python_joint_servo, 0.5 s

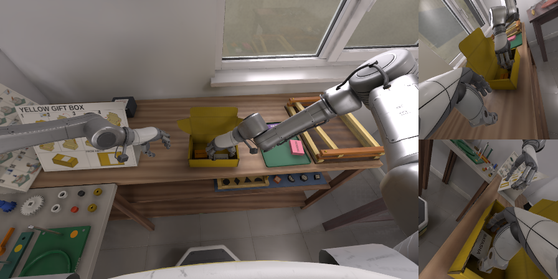R joints 81 48 -125 104 24 0 40, 552 -94 46, 9 0 -100, 6 100 0, 77, tips 11 4 134, 25 97 136, 6 97 135, -12 98 131. L joints 56 69 -78 106 -98 23 172, 543 167 133, 8 -11 -99, -57 81 -14, 49, tips 13 -18 134, 25 -83 135, 7 -83 135, -11 -84 131. Torso joints 804. Base. Camera 133 -6 697, 62 -5 -78, -8 -100 0
right.servo_j([1.405, 0.835, -2.174, 1.815, 0.420, -0.008, 0.703])
right.gripper.move(0.077)
right.move_thumb(0.011, 0.004, 0.134)
right.move_index(0.025, 0.097, 0.136)
right.move_middle(0.006, 0.097, 0.135)
right.move_ring(-0.012, 0.098, 0.131)
left.servo_j([0.973, 1.199, -1.356, 1.854, -1.709, 0.401, 3.009])
left.gripper.move(0.049)
left.move_thumb(0.013, -0.018, 0.134)
left.move_index(0.025, -0.083, 0.135)
left.move_middle(0.007, -0.083, 0.135)
left.move_ring(-0.011, -0.084, 0.131)
torso.move(0.804)
base.move(0.000, 0.000, 0.000)

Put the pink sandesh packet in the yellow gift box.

right.servo_j([1.538, 0.940, -2.219, 1.950, 0.453, -0.034, 0.764])
right.move_index(0.025, 0.098, 0.136)
right.move_middle(0.006, 0.098, 0.135)
left.servo_j([0.974, 1.198, -1.356, 1.854, -1.711, 0.402, 3.011])
left.move_thumb(0.013, -0.019, 0.134)
left.move_ring(-0.011, -0.083, 0.131)
